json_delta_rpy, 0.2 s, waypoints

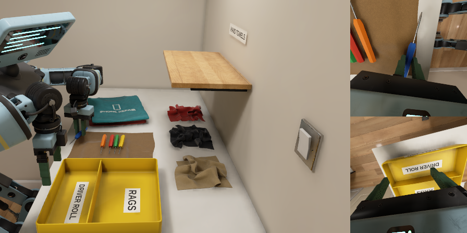R 393 -420 161, 0 0 -100, 0 100 0, 110. L 386 47 40, -1 1 -100, -96 27 1, 17. Base. Camera 627 -1196 661, 12 91 -40, 99 -10 5

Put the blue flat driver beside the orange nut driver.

{"right": {"position": {"x": 0.1, "y": 0.0, "z": 0.0}}, "left": {"position": {"x": 42.7, "y": -35.5, "z": 2.5}, "rotation": {"roll": -0.2, "pitch": -0.4, "yaw": 11.4}, "grip": 0.13}, "base": {"forward": -0.2, "left": 0.1, "turn_left": 0.0}}
